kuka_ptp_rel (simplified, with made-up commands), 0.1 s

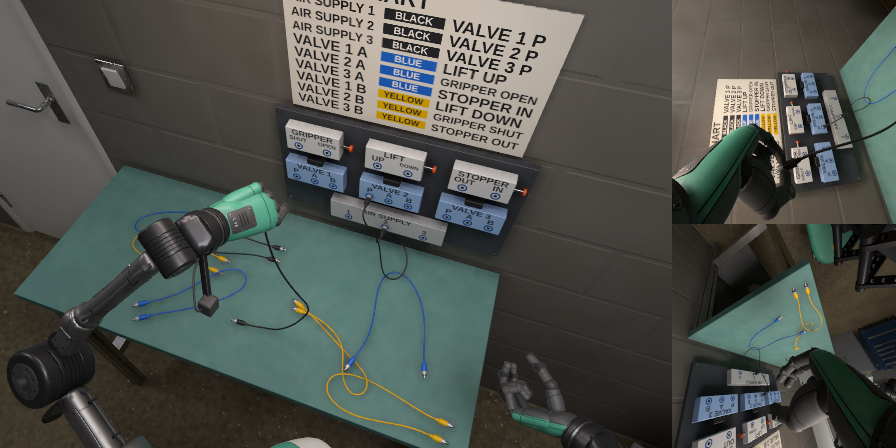R joints 140 100 -109 126 123 -52 -167, 494 -258 267, 88 47 2, -26 53 -80, 29, tips 15 25 125, 24 69 126, 6 69 125, -10 41 66, -21 39 59. L joints 136 63 -73 105 86 -75 -26, 532 247 466, 70 33 -64, -51 85 -13, 2, tips 17 -34 107, 18 -57 108, 7 -45 63, -10 -43 56, -22 -42 51. Torso joints 181. Base. Camera 102 -47 1104, 56 20 -80, 33 -94 -1

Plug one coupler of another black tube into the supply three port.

R: PTP_REL {A1 -0.15, A2 -0.23, A3 0.06, A4 0.41, A5 -0.34, A6 0.44, A7 0.57}
R: GRIP(29.0)
L: PTP_REL {A1 -0.94, A2 -2.18, A3 -0.61, A4 -1.51, A5 1.09, A6 -1.63, A7 1.71}
L: GRIP(0.0)
